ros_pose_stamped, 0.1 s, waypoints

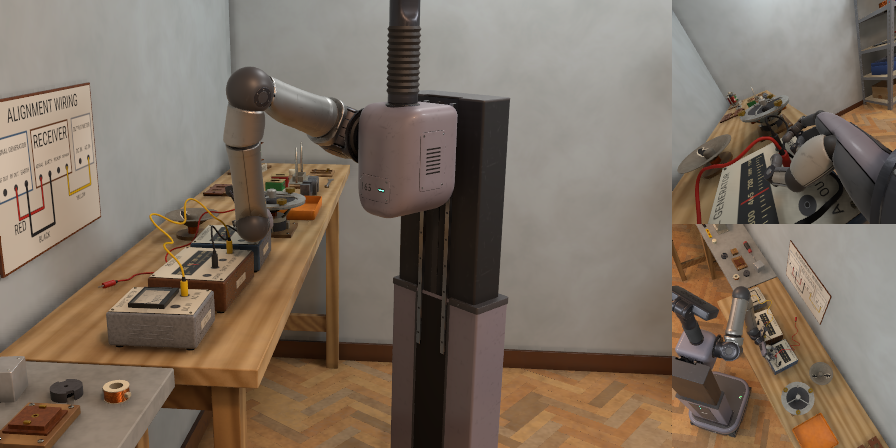R 200 -368 963, 3 -94 -33, -100 -4 4, 12, tips 15 23 91, 15 57 92, 6 36 62, -8 34 56. Base. Camera 1118 1074 1418, -62 -74 -26, -77 64 0
pose: {position: {x: 0.2005, y: -0.3679, z: 0.9628}, orientation: {x: 0.596, y: -0.555, z: 0.408, w: 0.413}}
gripper: {position: 0.0116}
thumb: {thumb_x: 0.0146, thumb_y: 0.0225, thumb_z: 0.0907}
index: {index_x: 0.0147, index_y: 0.0569, index_z: 0.0916}
middle: {middle_x: 0.0057, middle_y: 0.0365, middle_z: 0.0621}
ring: {ring_x: -0.0083, ring_y: 0.0340, ring_z: 0.0555}
base: {forward: 0.0000, left: 0.0000, turn_left: 0.000}

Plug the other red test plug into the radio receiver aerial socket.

pose: {position: {x: 0.2056, y: -0.3487, z: 0.9807}, orientation: {x: 0.598, y: -0.556, z: 0.405, w: 0.411}}
gripper: {position: 0.0128}
thumb: {thumb_x: 0.0145, thumb_y: 0.0216, thumb_z: 0.0908}
index: {index_x: 0.0148, index_y: 0.0576, index_z: 0.0916}
middle: {middle_x: 0.0057, middle_y: 0.0358, middle_z: 0.0616}
ring: {ring_x: -0.0083, ring_y: 0.0340, ring_z: 0.0550}
base: {forward: -0.0002, left: -0.0001, turn_left: 0.000}
